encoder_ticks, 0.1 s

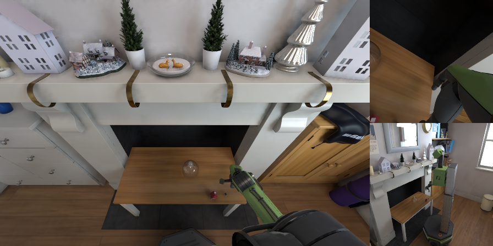R joints -21 29 111 -64 43, 358 -349 192, -7 -7 -100, 88 -47 -3, 47, tips 15 5 122, 15 90 125, 7 44 74, -10 40 66. Torso joints 644. Base. Head -14 45. Camera 129 -20 932, 69 -17 -70, -25 -97 0
1811,2382,3309,1323,2538,47,15,5,122,15,90,125,7,44,74,-10,40,66,644,0,0,2048,1886,2557

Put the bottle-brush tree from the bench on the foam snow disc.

1814,2350,3211,1414,2535,32,16,16,107,16,78,107,7,44,74,-10,40,66,644,0,0,2048,1887,2556
